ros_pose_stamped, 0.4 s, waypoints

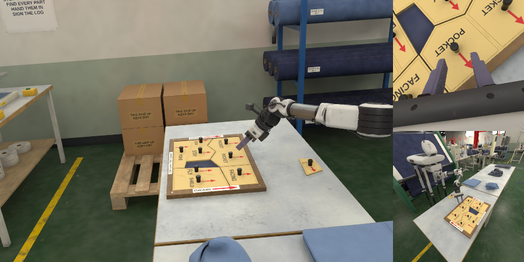R 833 -171 76, 58 -33 -74, -50 -87 0, 40. Base. Camera 1031 1120 647, -2 -93 -36, -100 4 -7
pose: {position: {x: 0.8330, y: -0.1706, z: 0.0765}, orientation: {x: 0.902, y: -0.241, z: 0.346, w: 0.092}}
gripper: {position: 0.0397}
base: {forward: 0.0000, left: 0.0000, turn_left: 0.000}

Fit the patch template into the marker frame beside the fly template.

pose: {position: {x: 0.6859, y: -0.1113, z: 0.0794}, orientation: {x: 0.833, y: -0.430, z: 0.309, w: 0.160}}
base: {forward: 0.0002, left: -0.0001, turn_left: 0.000}
